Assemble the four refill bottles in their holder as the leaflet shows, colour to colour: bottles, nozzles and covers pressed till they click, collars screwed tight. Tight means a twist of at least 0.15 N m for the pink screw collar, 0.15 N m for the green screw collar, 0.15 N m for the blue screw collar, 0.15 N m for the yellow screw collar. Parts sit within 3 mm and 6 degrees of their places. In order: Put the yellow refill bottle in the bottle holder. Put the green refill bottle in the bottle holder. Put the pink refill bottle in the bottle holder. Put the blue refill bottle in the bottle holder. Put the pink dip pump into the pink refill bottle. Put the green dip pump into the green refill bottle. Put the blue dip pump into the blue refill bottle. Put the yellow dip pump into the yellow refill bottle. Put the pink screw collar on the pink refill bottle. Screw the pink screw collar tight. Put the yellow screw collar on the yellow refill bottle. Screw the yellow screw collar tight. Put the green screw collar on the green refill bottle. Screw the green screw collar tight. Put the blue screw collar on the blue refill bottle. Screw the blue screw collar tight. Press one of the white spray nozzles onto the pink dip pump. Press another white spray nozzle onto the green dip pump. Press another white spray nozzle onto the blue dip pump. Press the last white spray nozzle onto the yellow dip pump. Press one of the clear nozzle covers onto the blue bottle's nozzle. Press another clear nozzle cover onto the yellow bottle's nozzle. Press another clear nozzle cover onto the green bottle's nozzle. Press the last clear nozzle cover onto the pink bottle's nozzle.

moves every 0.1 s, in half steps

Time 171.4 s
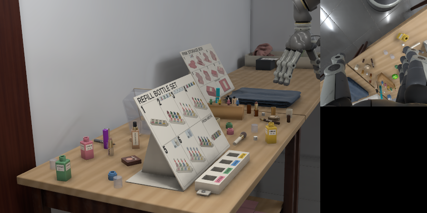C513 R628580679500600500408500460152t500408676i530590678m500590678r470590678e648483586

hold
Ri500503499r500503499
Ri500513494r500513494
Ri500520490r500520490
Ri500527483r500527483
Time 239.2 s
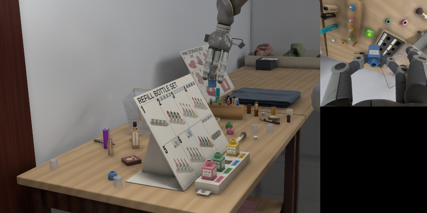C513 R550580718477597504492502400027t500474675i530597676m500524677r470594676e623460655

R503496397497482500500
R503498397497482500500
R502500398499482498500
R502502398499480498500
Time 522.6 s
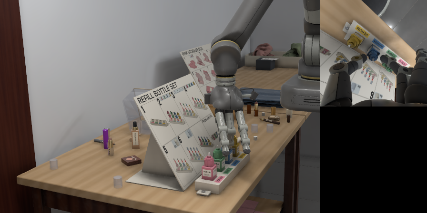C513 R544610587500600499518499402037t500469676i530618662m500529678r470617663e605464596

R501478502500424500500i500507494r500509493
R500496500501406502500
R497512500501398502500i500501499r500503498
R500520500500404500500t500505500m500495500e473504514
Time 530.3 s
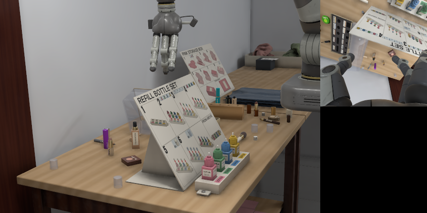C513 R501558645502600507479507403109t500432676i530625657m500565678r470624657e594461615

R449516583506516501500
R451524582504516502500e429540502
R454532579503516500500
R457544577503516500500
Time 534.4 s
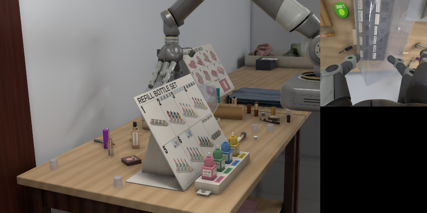C513 R506593718494599488455487412079t500449676i530624657m500551678r470621660e563481655

R519534539485500507500m500498500e494522552
R513526525489500506500
R508518516495500504500m500497501
R505508509m500497501
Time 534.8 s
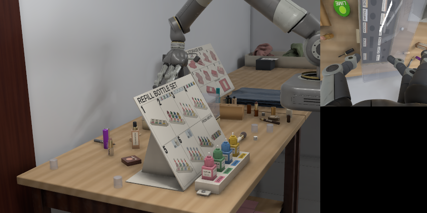C513 R509599725490597480456477413077t500450676i530625657m500551678r470622660e563485665

R503504503500502500500
R501498502m500494500
R503488503m500493500
R502472506m500494500
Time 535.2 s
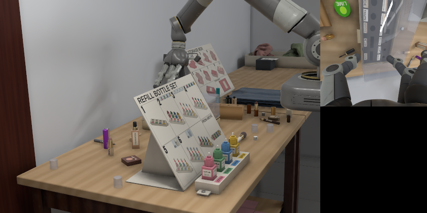C513 R510598725489597479455476414074t500451676i530625657m500548679r470622660e563485665

R504460507m500499500
R502470506
R501490502m500502500
hold
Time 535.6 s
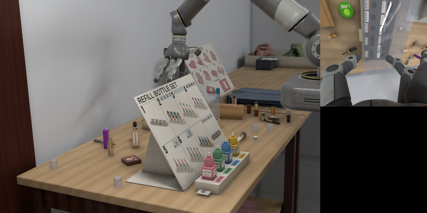C513 R510592727489597480455477414072t500451676i530625657m500546679r470622660e565483665

hold
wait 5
Rt500499500m500501500
Rt500492503m500509502
Rt500476504m500524503
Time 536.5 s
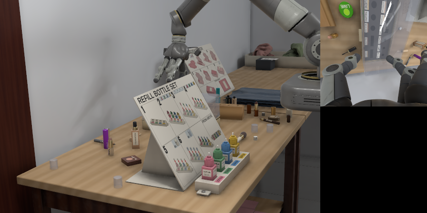C513 R510592727489597480455477414077t500449677i530625657m500549679r470622660e565483665

Rt500467502m500536501
Rt500465497m500533497
Rt500477496
hold
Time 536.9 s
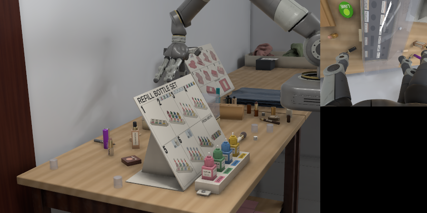C513 R510592727489597480455477414152t500412677i530625657m500587679r470622660e565483665

Rm500503499
hold
R500498500t500505500m500494500r500503497
R500496503500504500500t500511500m500488500
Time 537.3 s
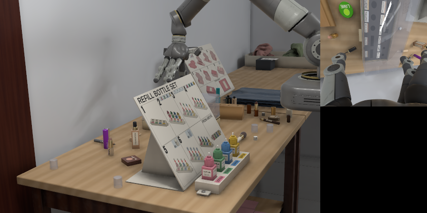C513 R510592727489597480455477414152t500408676i530625657m500590678r470622660e565483665

R503492510502510499500t500511500m500489500
R510494525503518497500t500509499m500489499
R515496537503522497500t500508499m500489500
R518502547506524498500t500507499m500489500e492512506
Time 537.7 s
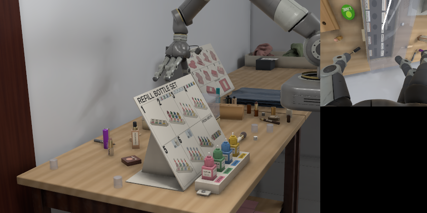C513 R512591732489598483445479419127t500422676i530625657m500572678r470621661e565483666

R519506552506524498500t500507500m500488500e489516509
R519508549503522497500t500507500m500488500
R521510550503520497500t500508500m500488500
R522514552505520496500t500508500m500488500
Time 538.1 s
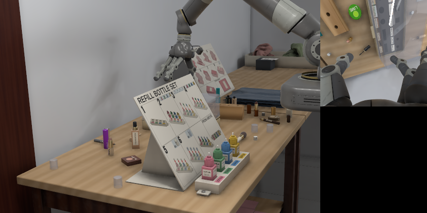C513 R517593743488599488431483430104t500430676i530625656m500558678r470621661e563486669

R519514549503520497500t500509500m500488499
R521514548503520497500t500509499m500488493
R522514549503518497500t500510500m500488488e490524519
R521516548503518497500t500510500m500487484
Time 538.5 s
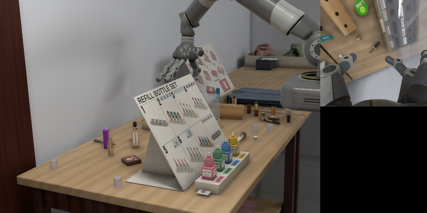C513 R521596754489599491421486441078t500440676i530625656m500541671r470621661e562491674

R520520546503520497500t500510500m500489489
R522520546505520496500t500509498m500490494
R522520546503518495500t500511491m500491498
R521522545502518496500t500512487m500494500
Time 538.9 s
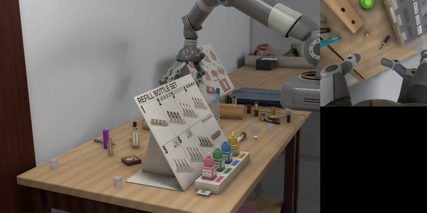C513 R526600765491599495412490453052t500452673i530625656m500528660r470621661e560497680

R523524546503518497500t500512485m500495500
R523524543503518497500t500511489m500495500
R523526541503518497500t500509494e493534524
R522528539503518497500t500507498m500498500
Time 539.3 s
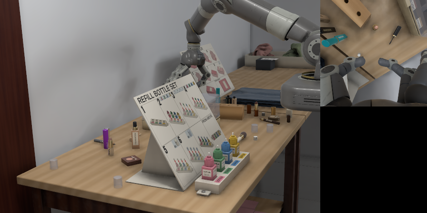C513 R531606775493600497406493466031t500467658i530625656m500522660r470621661e560505686

R522530539502518496500t500505500
R522532539502520496500t500506501
R522538536500520497500t500504500i500499501m500496498
R520540530500518497500t500501500i500500501m500500499
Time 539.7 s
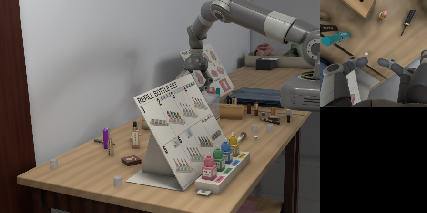C513 R536613783496600499402496481024t500473658i530625657m500520660r470621661e560513693

R517542527502516496500t500502499m500497499
R511542520503514497500t500507497i500495505m500491496r500501499
R507538512502512499500t500501500i500499500m500501501r500504496
R505530506502508499500t500501501i500501499m500504502e494526505
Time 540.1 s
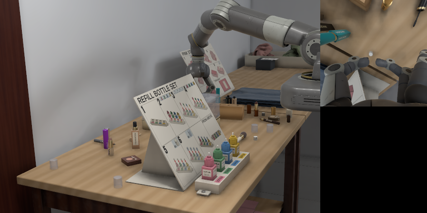C513 R539622788498600499400498493014t500477656i530622659m500515657r470620661e560521697

R503522503502506499500
Ri500505496
R500502500
Ri500502498
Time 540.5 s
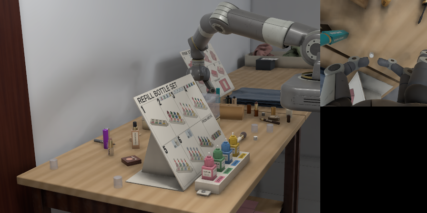C513 R539625788499600500400499495021t500476658i530624657m500520660r470620661e559523697

R500500500
R500500500500498500500
R503502500500492500500
R504506502500486500500
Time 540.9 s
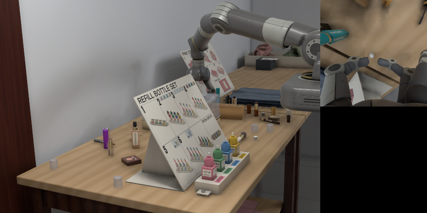C513 R539626788499600500400499492021t500476658i530625657m500521660r470620661e560523698

R505508503500482500500
R504508502500484500500
R503512500
R500516500t500501500m500499500
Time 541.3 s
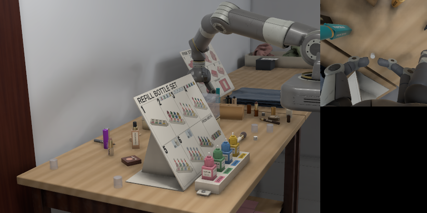C513 R540628789499600500402499482021t500476658i530625657m500521660r470620661e560523699

R500520500
R500518500
R500514500t500503499i500498502m500496498r500503497
R500508500t500501500i500500499m500499500r500505496
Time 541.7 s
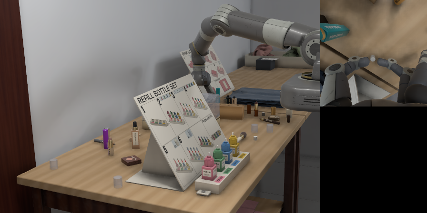C513 R540632789499600500402499482018t500478658i530624657m500519660r470620661e560526700

Rt500502499i500498502m500496498r500504497
Rt500499500i500501499m500500501r500505495
Rt500502499i500499501m500497499r500502498
R500500500t500504501i500500499m500497501r500502498
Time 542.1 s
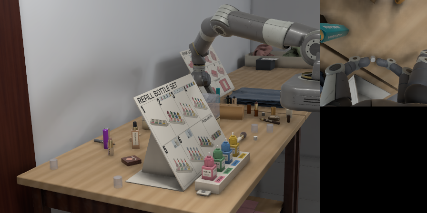C513 R540632789499600500402499482015t500478657i530623659m500517659r470623658e560526700

Ri500502498m500496501
Rt500504501m500496501
Rt500504500m500495500
Rt500504500m500495500
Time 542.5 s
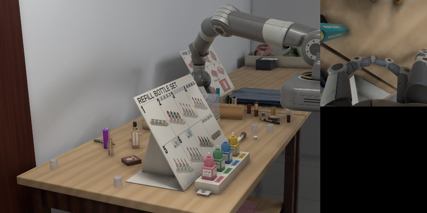C513 R540632789499600500402499482007t500483658i530621660m500513660r470624657e560526700

Rt500501499i500503497m500497498
Rt500503497i500500499m500494496r500495504
Rt500505496i500496503m500491494r500493506
Ri500493505r500492506
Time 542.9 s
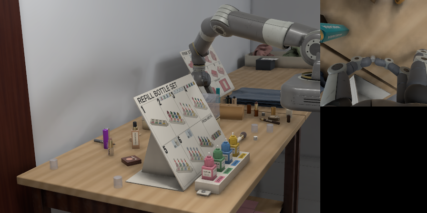C513 R540632789499600500402499482007t500482658i530617664m500512660r470620660e560526700

Rt500507496i500494504m500490494r500492506
Ri500497502r500492506
Ri500499500r500492505
Rr500492505
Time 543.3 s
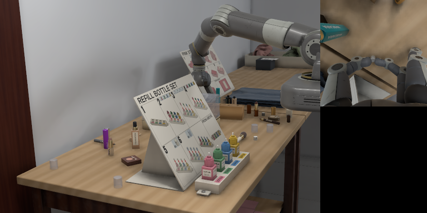C513 R540632789499600500402499482006t500483658i530606672m500512660r470611668e560526700

Rr500492505
R500494500500498500500r500492505
R499472498500496500500i500505497r500492505
R501444494500494500500r500493504e499468486
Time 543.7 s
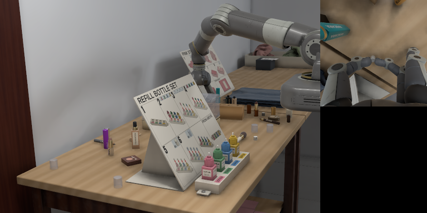C513 R540630789499600500402499481006t500483658i530603674m500512660r470601674e561524699

R500418487500486500500e499450477
R498406478500480500500e503436472
R496402467500478500500e505428465
R497406456499476498500e506428457
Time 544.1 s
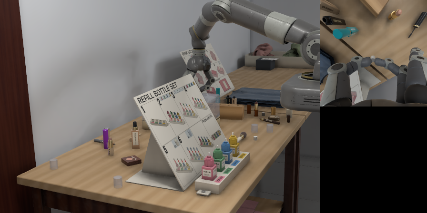C513 R540610784498600500405498468006t500483658i530608671m500512660r470597676e561510692

R494412445499474498500e505428449
R492418437499474498500
R493426428499474498500
R493432423499472498500
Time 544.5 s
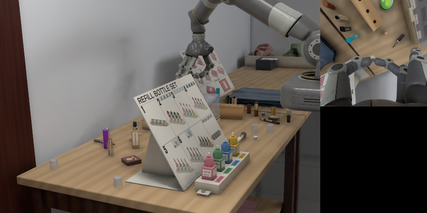C513 R538592770498600500414499450006t500483658i530608671m500512660r470597676e563493679

R490438418499472498500
R489444414499474498500e521442431
R489448411497474497500e522446430
R489452408497474497500e531448433
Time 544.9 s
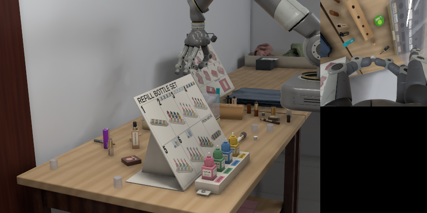C513 R536579752499600500426499433006t500483658i530608671m500512660r470597676e569479663

R488458406499474498500e538450435
R488462404499474498500e542454437
R487464402499474498500e545456442
R487468402499474498500e549460447
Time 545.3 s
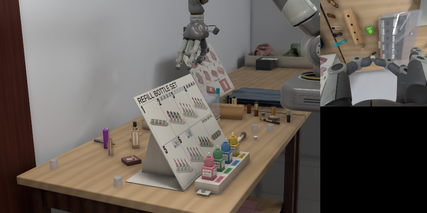C513 R534570730499600500441499419006t500483658i530608671m500512660r470597676e579467649

R488472401499476498500e552464452
R487474399499476498500e555466457
R487478399499476498500e556470464
R487480399497476500500e556474470
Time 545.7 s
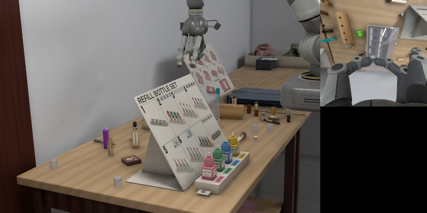C513 R531564708499600500458500409006t500483658i530608671m500512660r470597676e592459639

R487482399497478500500
R489484398499478498500
R489488398499478498500
R489490398499480498500
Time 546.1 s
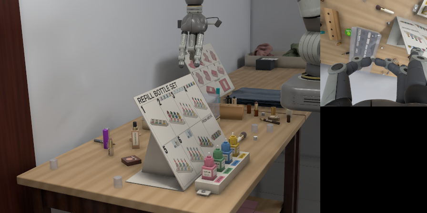C513 R528561685499600500474499403006t500483658i530608671m500512660r470597676e605454635

R490492400499480498500
R490494400499480498500
R490496397497480500500
R490498397497480500500
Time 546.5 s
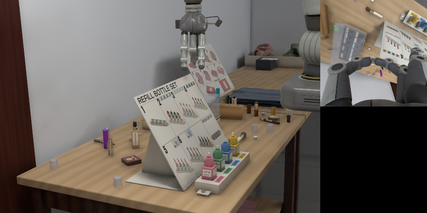C513 R526560662500600499489499401006t500483658i530608671m500512660r470597676e613452635

R493502397500480500500
R493504397500480500500
R494504399497482500500
R494506399497482500500
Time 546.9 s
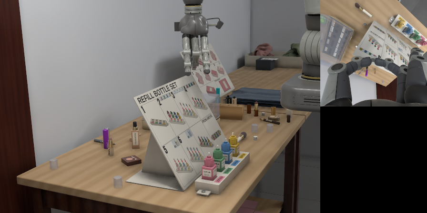C513 R524560639500600499504499400006t500483658i530608671m500512660r470597676e615452633

R496510397500482500500e496504473
R497514399500482500500e492504468
R499516398497482500500e490504469
R500518402497484500500
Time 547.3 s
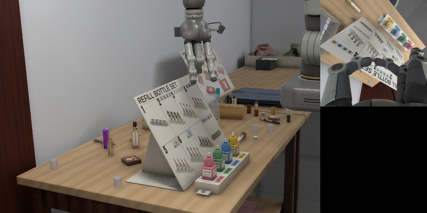C513 R524563616501600499519499402006t500483658i530608671m500512660r470597676e613453626

R501522401498484501500
R503524399498482501500
R504528401500484500500
R505532405500484500500
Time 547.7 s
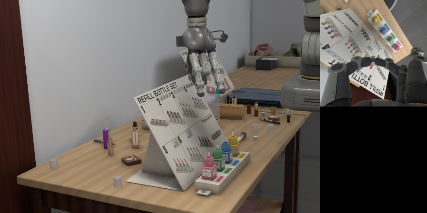C513 R524569594501600500531500405006t500483658i530608671m500512660r470597676e609455617

R505538405498484501500
R507542408497486500500e482520450
R508548413497486500500e482524447
R508556416498486501500
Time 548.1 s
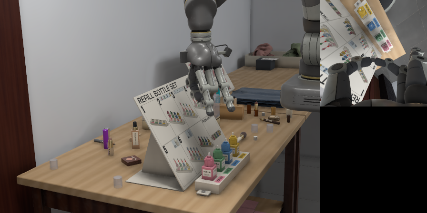C513 R526578573501600500542499409006t500483658i530608671m500512660r470597676e604460606

R507566424498486501500
R509572436498486501500
R507574452498488501500
R505570468498492501500
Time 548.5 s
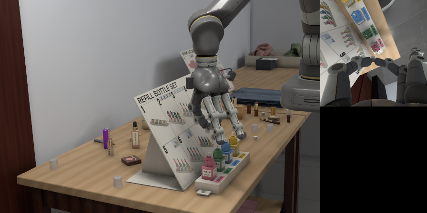C513 R528594558501600500551499414006t500483658i530608671m500512660r470597676e598467595

R501560486498494501500e481524471
R500542497e488516482
R500520500e495506494
R500504500
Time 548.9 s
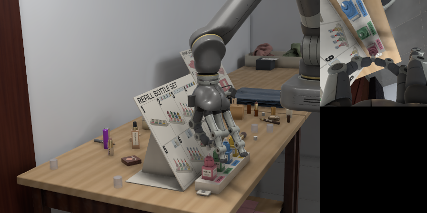C513 R528604556501600500553499415006t500483658i530608671m500512660r470597676e595471590

hold
hold
R501502502
R501504502
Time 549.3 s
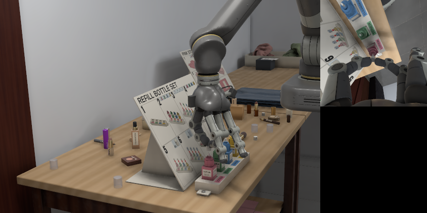C513 R528604556501600499553499415006t500483658i530608671m500512660r470597676e595471590

R501506502
R500508500
R500508500
R500506500
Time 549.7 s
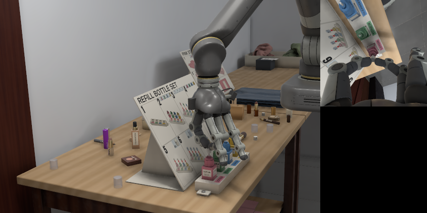C513 R528606556501600499553499415006t500483658i530608671m500512660r470597676e595472590

R501504502
R501504502
R500504500
hold
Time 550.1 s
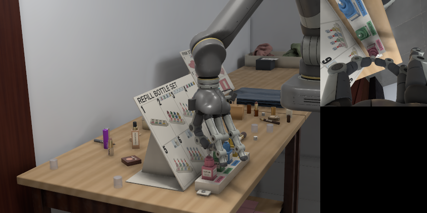C513 R528606556501600499553499415007t500482658i530608671m500512660r470597676e594472590

hold
Rt500508496m500488494
Rt500509495m500487493
R500506500m500486493
R500508500
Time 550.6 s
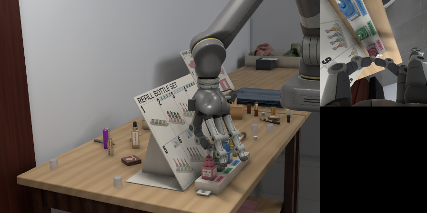C513 R528607556501600499553499415007t500483658i530608671m500512660r470597676e594472590

R501508502
R501510502
hold
hold
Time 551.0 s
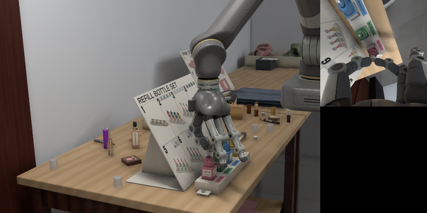C513 R528607556500600499553499415007t500483658i530608671m500512660r470597676e594473589

hold
R500508500t500511494i500501499m500483491r500500499
R500510500t500517489i500502499m500475483r500501499
R501514502t500520487m500471479r500500499
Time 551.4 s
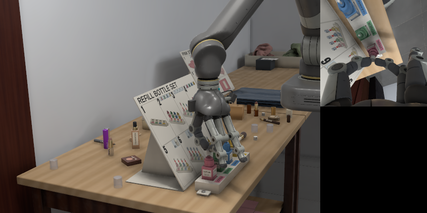C513 R528607556500600499553499415007t500483658i530607671m500512660r470597675e594473589

R501518502i500502499m500470479r500499500
R503522500
R503526500r500499501
R502530499
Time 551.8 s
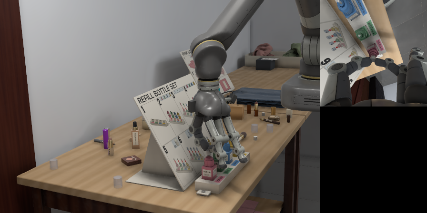C513 R528608556500600499553499415007t500482658i530607671m500513659r470596676e594473589

R502532499
hold
hold
R500532500t500522487i500501499m500469479
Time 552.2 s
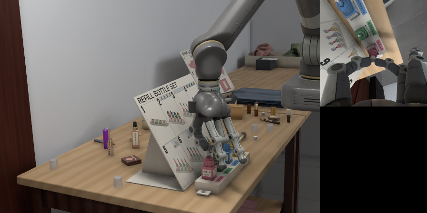C513 R528608556500600499553499415007t500482657i530607671m500512658r470595676e594473589

Rt500523486m500467478r500499500
Rm500467478
R502532499
hold
R502534499500498497500
hold
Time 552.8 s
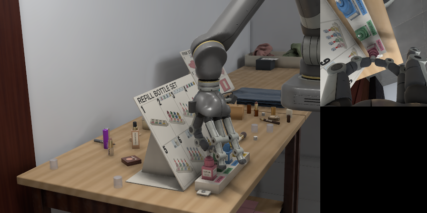C513 R528608556500600499553499415007t500482657i530603673m500513658r470594676e593473589

hold
hold
R502516499t500520489i500504497m500470482
R502502499t500514493i500503498m500478489
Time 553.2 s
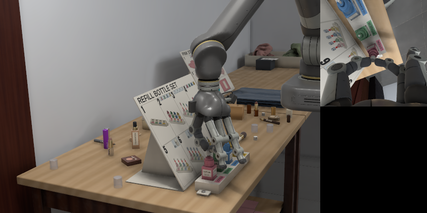C513 R528608556500600499554499416007t500482658i530602674m500512659r470594676e594473589

R500498500t500505497i500502499m500492496
R500496500t500499499i500501499m500500499
R500496500t500498499m500502499
Rt500497499m500503499
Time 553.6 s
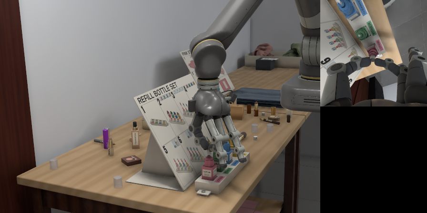C513 R528607556501600499554499416008t500481657i530602673m500513659r470594676e594473590

Rt500498500i500499501m500503500r500502499
Rt500499500i500511493m500504501r500515492
Ri500514491r500520489
Ri500514490m500503501r500517490
